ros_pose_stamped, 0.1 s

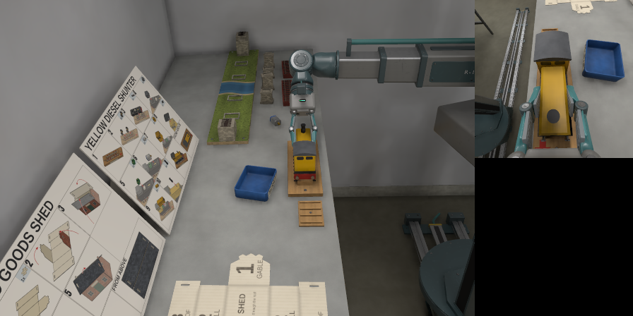R 112 644 73, -72 22 -66, 30 96 0, 39. Base. Camera -877 982 767, 81 -12 -58, -21 -97 -9
pose: {position: {x: 0.1119, y: 0.6444, z: 0.0732}, orientation: {x: -0.136, y: -0.900, z: -0.061, w: 0.410}}
gripper: {position: 0.0389}
base: {forward: 0.0000, left: 0.0000, turn_left: 0.000}

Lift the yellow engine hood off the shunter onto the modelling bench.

pose: {position: {x: 0.1138, y: 0.6437, z: 0.0842}, orientation: {x: -0.136, y: -0.900, z: -0.062, w: 0.410}}
gripper: {position: 0.0326}
